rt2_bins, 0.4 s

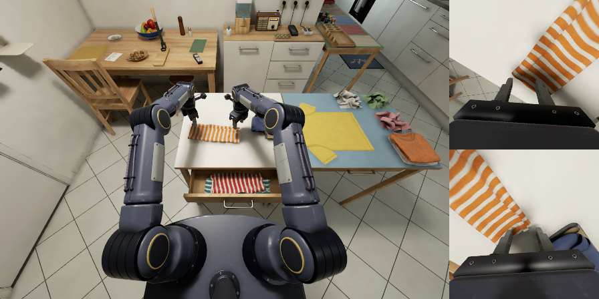R 679 -78 882, 8 -1 -100, 76 -64 7, 50. L 703 180 883, 9 1 -100, -88 -47 -9, 48. Base. Head 0 56. Camera 46 0 1571, 56 0 -83, 0 -100 0

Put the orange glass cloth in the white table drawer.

0 117 129 128 133 134 74 139 119 130 128 123 136 179 133 128 128 128 128 128
